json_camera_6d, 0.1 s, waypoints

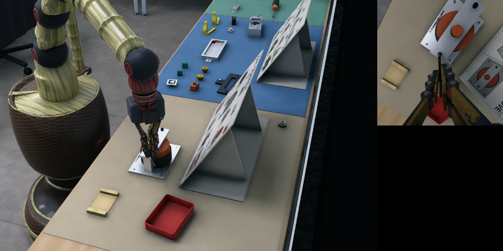R -110 70 1266, 1 80 61, 94 -22 27, 4. Base. Camera 933, -2 -80 -60
{"arm": {"position": [-0.110, 0.070, 1.266], "rotation": [-0.344, -0.565, 0.750, 0.939, -0.219, 0.265], "gripper": 0.004}, "base": [0.000, 0.000, 0.000]}

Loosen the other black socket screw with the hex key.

{"arm": {"position": [-0.095, 0.064, 1.274], "rotation": [-0.769, -0.381, 0.513, 0.638, -0.478, 0.603], "gripper": 0.000}, "base": [0.000, 0.000, 0.000]}
